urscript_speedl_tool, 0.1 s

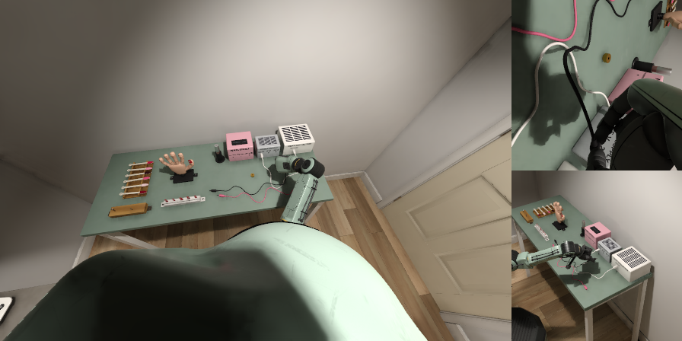R 165 736 553, 24 59 77, -95 30 7, 0, tips 22 42 128, 25 68 131, 8 54 76, -14 52 67. Base. Head 25 56. Camera 834, 0 83 56, 100 0 0

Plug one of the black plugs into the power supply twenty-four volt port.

speedl(in_tool([-0.105, 0.125, 0.019, -0.27, -0.14, -0.40]), a=5)
rq_move(255)
set_thumb([0.000, 0.000, 0.000])
set_index([0.000, 0.000, 0.000])
set_middle([0.000, 0.000, 0.000])
set_ring([0.000, 0.000, 0.000])
set_base([0.000, 0.000, 0.00])
set_head([0.00, 0.00])
